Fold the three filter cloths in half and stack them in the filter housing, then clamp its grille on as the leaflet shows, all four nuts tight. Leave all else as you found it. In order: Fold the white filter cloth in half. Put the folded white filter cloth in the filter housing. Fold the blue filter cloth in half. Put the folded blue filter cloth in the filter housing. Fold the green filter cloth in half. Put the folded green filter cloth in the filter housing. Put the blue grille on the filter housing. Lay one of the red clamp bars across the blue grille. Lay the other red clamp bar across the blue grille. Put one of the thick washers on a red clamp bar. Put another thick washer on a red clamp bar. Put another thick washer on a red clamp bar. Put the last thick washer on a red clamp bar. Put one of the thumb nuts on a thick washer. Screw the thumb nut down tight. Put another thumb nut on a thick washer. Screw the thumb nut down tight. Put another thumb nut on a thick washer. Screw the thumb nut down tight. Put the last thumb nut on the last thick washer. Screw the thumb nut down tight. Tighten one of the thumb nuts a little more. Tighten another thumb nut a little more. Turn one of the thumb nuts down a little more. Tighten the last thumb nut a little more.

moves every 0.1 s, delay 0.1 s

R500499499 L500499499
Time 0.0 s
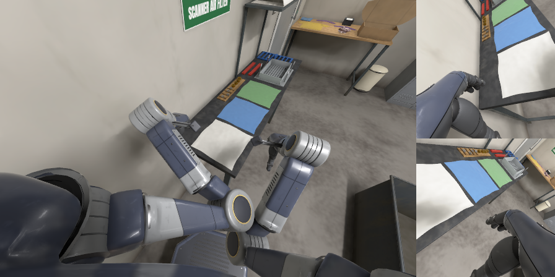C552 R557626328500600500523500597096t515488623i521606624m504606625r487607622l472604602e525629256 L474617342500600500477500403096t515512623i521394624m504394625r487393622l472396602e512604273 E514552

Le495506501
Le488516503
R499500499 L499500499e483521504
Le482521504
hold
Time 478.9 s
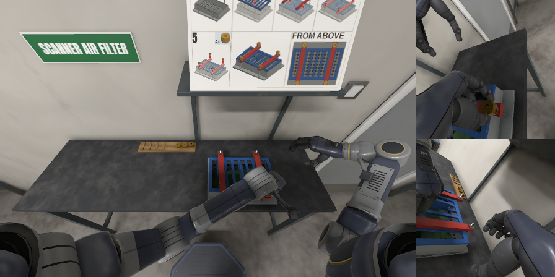C549 R592631338469593521424462552064t515507624i521586626m504587625r488587622l472589609e589627263 L558650308500600500418500442003t502466625i528439626m506455569r490458562l479459556e471632267 E500549

Lt495501499i504499499
Lt499503499i501497499
Lt505507500i496494500
Lt512508500i489492500
Lt514507500i486494500
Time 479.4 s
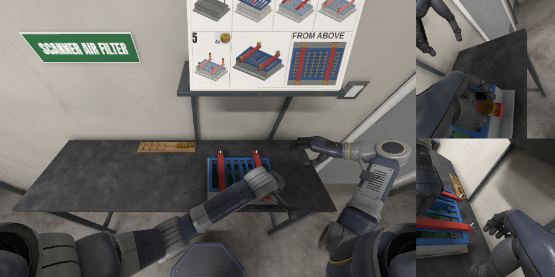C549 R592631338469593521424462552064t515507624i521586626m504587625r488587622l472589609e589627263 L558651308500600500418500442010t502470624i528435625m506455569r490458562l479459556e471632267 E500549

Lt510502500i489499500
Lt506496499i495505499
Lt503489498i500511498
Lt502487498i501512498
Lt499489498i502511498
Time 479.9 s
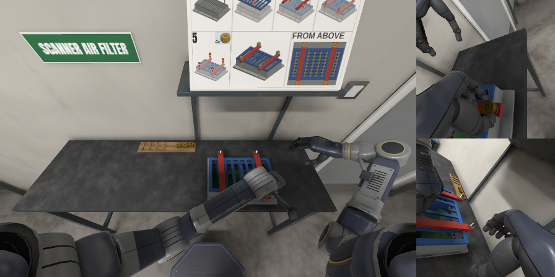C549 R592631338469593521424462552064t515507624i521586626m504587625r488587622l472589609e589627263 L558651308500600500418500442011t515471624i516435625m506455569r490458562l479459556e471632267 E500549

Lt498489498i502511497
Lt497489498i503511497
Lt496488498i504512497
Lt496487498i504512497
Lt497486498i504513497
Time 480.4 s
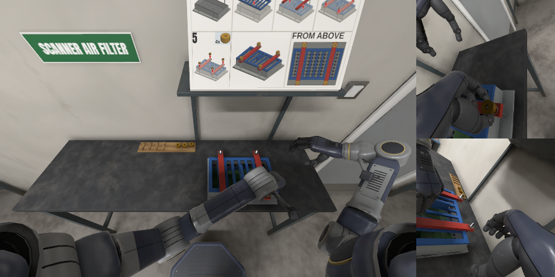C549 R592631338469593521424462552064t515507624i521586626m504587625r488587622l472589609e589627263 L558650308500600500418500442009t509470625i521436625m506455569r490458562l479459556e471632267 E500549

Lt498486498i503513497
Lt500486498i502514497
Li500513496
Lt497498499i503502499
Lt495501499i504499499
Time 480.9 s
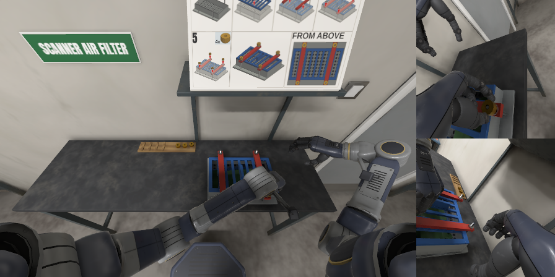C549 R592631338469593521424462552064t515507624i521586626m504587625r488587622l472589609e589627263 L558651308500600500418500442003t501466625i529440625m506455569r490458562l479459556e471632267 E500549

Lt496502500i502498500
Lt502505500i498495500
Lt509508500i491493500
Lt514508500i487493500
Lt513504500i488497500
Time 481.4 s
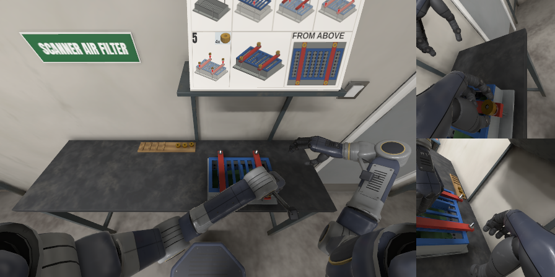C549 R592631338469593521424462552064t515507624i521586626m504587625r488587622l472589609e589627263 L558651308500600500418500442014t507473624i522432625m506455569r490458562l479459556e471632267 E500549

Lt508498499i493502499
Lt504492499i498508499
Lt501488498i500512498
Lt498489498i501512498
hold
Lt498489498i504511497
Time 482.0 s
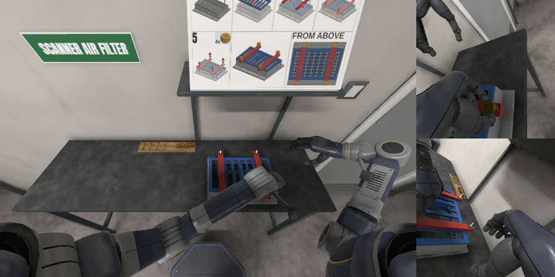C549 R592631338469593521424462552064t515507624i521586626m504587625r488587622l472589609e589627263 L558651308500600500418500442011t514471624i515435625m506455569r490458562l479459556e471632267 E500549

Lt497488498
Lt496487498i505512497
Lt496486498i504513497
Lt497486498i504513497
Lt499486498i502514497
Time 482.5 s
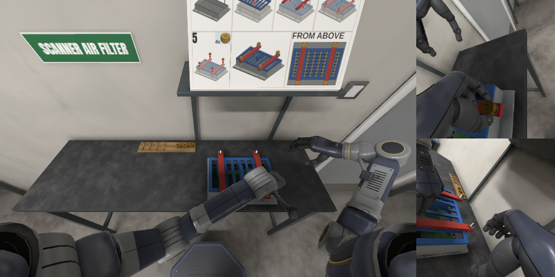C549 R592631338469593521424462552064t515507624i521586626m504587625r488587622l472589609e589627263 L558650308500600500418500442009t508469625i522436626m506455569r490458562l479459556e471632267 E500549

Lt501486498
Lt497497499i503503499
Lt496500499i504500499
Lt496502499i504499499
L499500499t499504500i500496500
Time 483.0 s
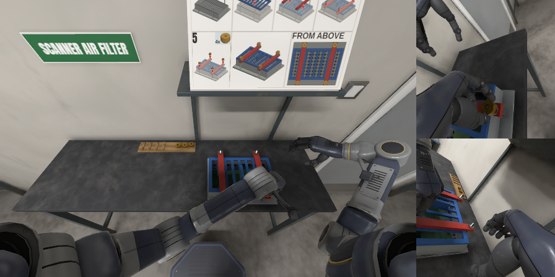C549 R592631338469593521424462552064t515507624i521586626m504587625r488587622l472589609e589627263 L558651308500600500418500442003t500466624i531439625m506455569r490458562l479459556e471632267 E500549

Lt506507500i494493500
Lt512508500i488493500
Lt514506500i486495500
Lt510501500i491500500
Lt505494499i496506499
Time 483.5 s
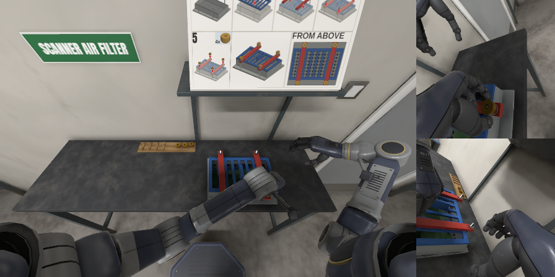C549 R592631338469593521424462552064t515507624i521586626m504587625r488587622l472589609e589627263 L558651308500600500418500442016t510474624i520431625m506455569r490458562l479459556e471632267 E500549

Lt502488498i500511498
Lt501488498i501512498
Lt499489498
Lt498489498i503511497
Lt497489498i504511497
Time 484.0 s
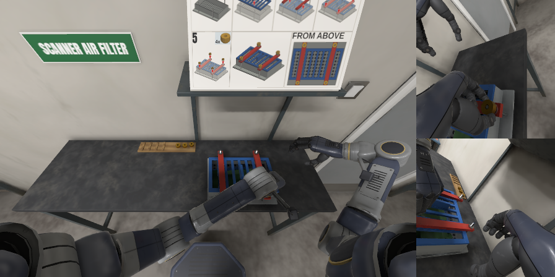C549 R592631338469593521424462552064t515507624i521586626m504587625r488587622l472589609e589627263 L558651308500600500418500442011t514471624i516435625m506455569r490458562l479459556e471632267 E500549

Lt496488498i504512497
Lt496487498i504512497
Lt497486498i504513497
Lt498486498i503514497
Lt500486498
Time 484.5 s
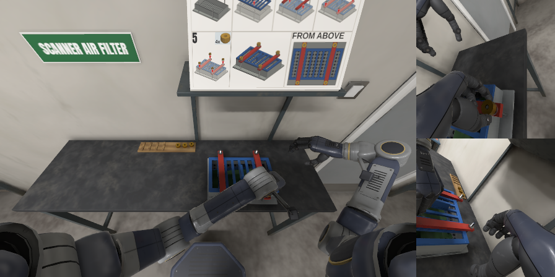C549 R592631338469593521424462552064t515507624i521586626m504587625r488587622l472589609e589627263 L558651308500600500418500442007t505468625i525437626m506455569r490458562l479459556e471632267 E500549

Lt502487498i499513496
Lt496499499i503501499
Lt495502499i504499499
Lt497503500i502497500
Lt503506500i496494500
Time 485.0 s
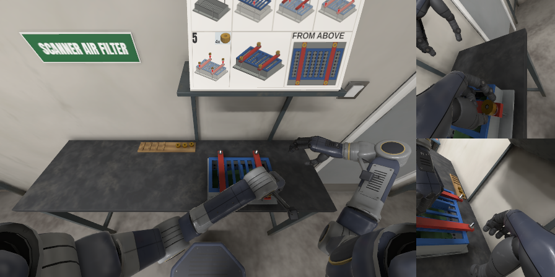C549 R592631338469593521424462552064t515507624i521586626m504587625r488587622l472589609e589627263 L558651308500600500418500442004t498466624i531439625m506455569r490458562l479459556e471632267 E500549

Lt510508500i490492500
Lt514507500i486493500
Lt512504500i489498500
Lt507497499i494504499
Lt503490498i499510498
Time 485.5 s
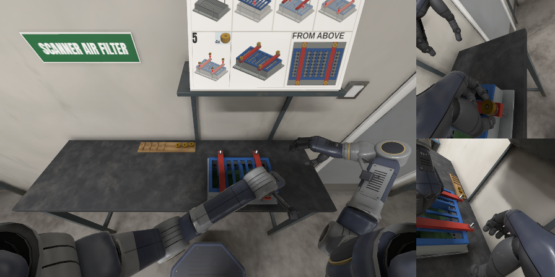C549 R592631338469593521424462552064t515507624i521586626m504587625r488587622l472589609e589627263 L558651308500600500418500442015t514474624i516432625m506455569r490458562l479459556e471632267 E500549

Lt502487498i501512498
Lt499489498i502512498
Lt498489498
Lt497489498i503511497
Lt497488498i504512497
Lt497487498i505512497
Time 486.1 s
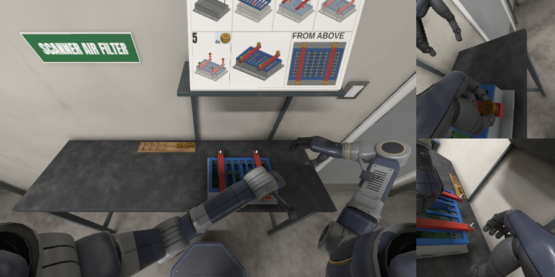C549 R592631338469593521424462552064t515507624i521586626m504587625r488587622l472589609e589627263 L558651308500600500418500442011t512471625i517435625m506455569r490458562l479459556e471632267 E500549

Lt497486498i504513497
Lt498486498i503514497
Lt499486498
Lt501486498i500513496
Lt497498499i503503499
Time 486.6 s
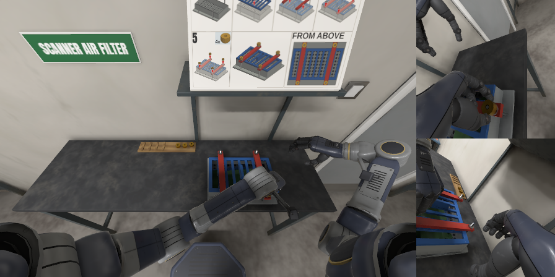C549 R592631338469593521424462552064t515507624i521586626m504587625r488587622l472589609e589627263 L558651308500600500418500442005t504467625i526438626m506455569r490458562l479459556e471632267 E500549

Lt495501499i504500499
Lt496502500i503498500
Lt500505500i499496500
Lt508507500i493493500
Lt514508500i487493500
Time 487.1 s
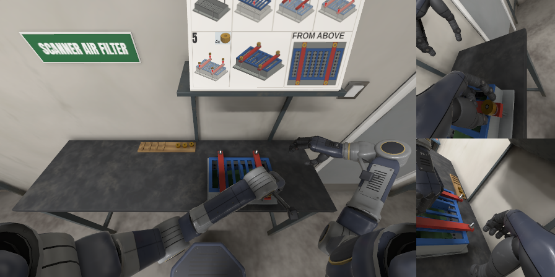C549 R592631338469593521424462552064t515507624i521586626m504587625r488587622l472589609e589627263 L558651308500600500418500442006t498468624i531438625m506455569r490458562l479459556e471632266 E500549

Lt514506500i487495500
Lt509500499i492501499
Lt504492499i497508499
Lt501488498i500512498
Lt498488498i501512498
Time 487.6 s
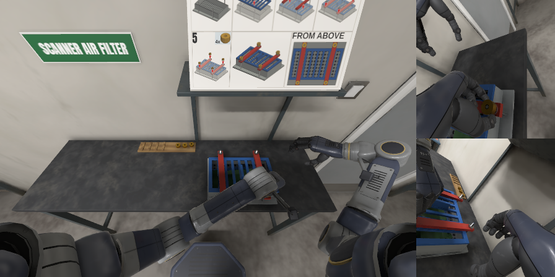C549 R592631338469593521424462552064t515507624i521586626m504587625r488587622l472589609e589627263 L558651308500600500418500442012t515472624i515434625m506455569r490458562l479459556e471632267 E500549

Li502511497
Lt498489498i503511497
Lt497489498i504512497
Lt497488498i505512497
Lt496487498i504513497
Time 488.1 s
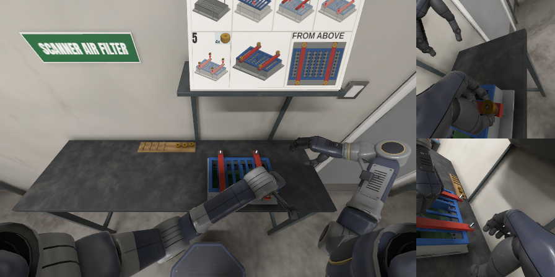C549 R592631338469593521424462552064t515507624i521586626m504587625r488587622l472589609e589627263 L558651308500600500418500442010t511471625i518435625m506455569r490458562l479459556e471632267 E500549

Lt497486498i504513497
Lt498485498i502514497
hold
Lt497497499i503503499
Lt496500499i503501499
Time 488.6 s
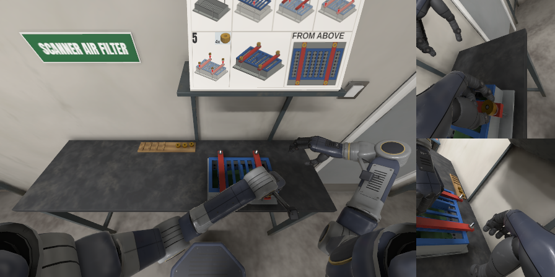C549 R592631338469593521424462552064t515507624i521586626m504587625r488587622l472589609e589627263 L558651308500600500418500442003t502466625i528439626m506455569r490458562l479459556e471632267 E500549

Lt495501500i504499499
Lt498503500i501497500
Lt505506500i496494500
Lt512508500i489493500
Lt515507500i486494500
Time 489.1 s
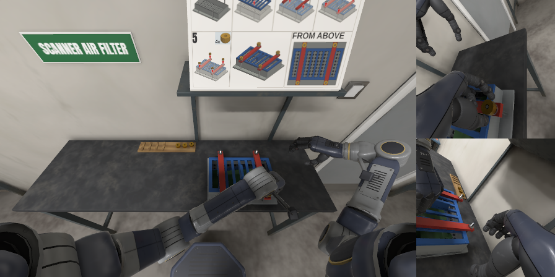C549 R592631338469593521424462552064t515507624i521586626m504587625r488587622l472589609e589627263 L558651308500600500418500442012t504471625i526434625m506455569r490458562l479459556e471632267 E500549

Lt511503500i490499500
Lt506496499i495505499
Lt502489498i499511498
Lt501487498i501512498
Lt499489498i502511498
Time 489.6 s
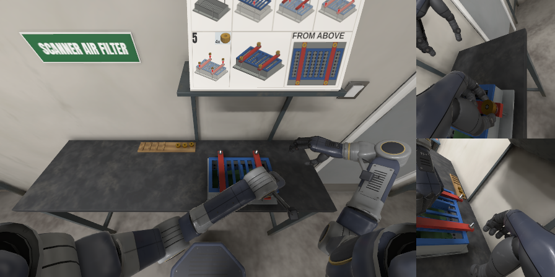C549 R592631338469593521424462552064t515507624i521586626m504587625r488587622l472589609e589627263 L558651308500600500418500442011t514471624i515435625m506455569r490458562l479459556e471632267 E500549

Lt498489497i503511497
Lt497489497i503511497
Lt496488498i504512497
Lt496487498i504512497
Lt497486498i504513497
Lt498486498i503513497
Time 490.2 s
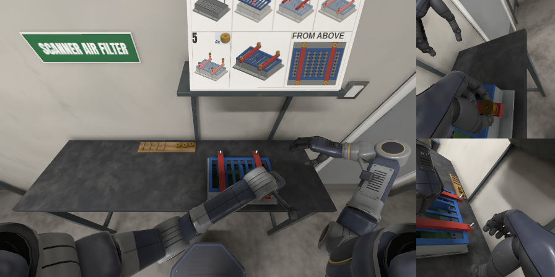C549 R592631338469593521424462552064t515507624i521586626m504587625r488587622l472589609e589627263 L558651308500600500418500442009t509470625i521436625m506455569r490458562l479459556e471632267 E500549

Lt500486498i502514497
Lt501486498
Lt496498499i502502499
Lt495501499i504499499
Lt497503500i503498499
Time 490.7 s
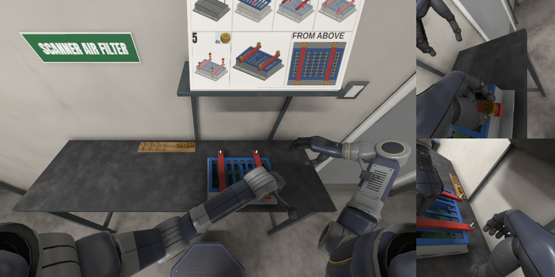C549 R592631338469593521424462552064t515507624i521586626m504587625r488587622l472589609e589627263 L558651308500600500418500442003t500465624i529440625m506455569r490458562l479459556e471632267 E500549

Lt502506500i498495500
Lt509508500i491492500
Lt514507500i486493500
Lt513504500i488497500
Lt508498500i493503500
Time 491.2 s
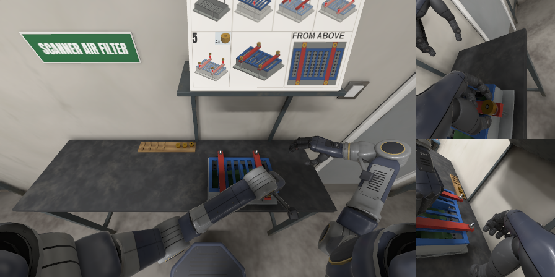C549 R592631338469593521424462552064t515507624i521586626m504587625r488587622l472589609e589627263 L558651308500600500418500442015t510474624i520431625m506455569r490458562l479459556e471632267 E500549

Lt503492499i498509499
Lt501488498i500512498
Lt499489497i502512497
hold
Lt498490498
Lt498489498i502511497
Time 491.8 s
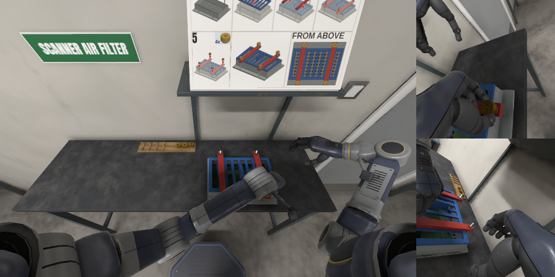C549 R592631338469593521424462552064t515507624i521586626m504587625r488587622l472589609e589627263 L558651308500600500418500442011t514471624i516435625m506455569r490458562l479459556e471632267 E500549

Li502511497
Lt498489497i502511497
Li502511497
Lt499489497i503512497
hold
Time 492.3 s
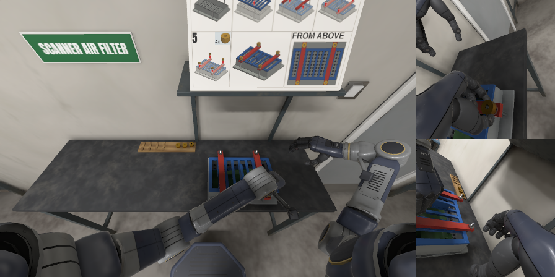C549 R592631338469593521424462552064t515507624i521586626m504587625r488587622l472589609e589627263 L558651308500600500418500442010t511471624i518435625m506455569r490458562l479459556e471632267 E500549

Lt498500500i501501500
Lt498503500i501497499
Lt498504500i501496499
Lt500503500i500497500
Lt503502500i498498500
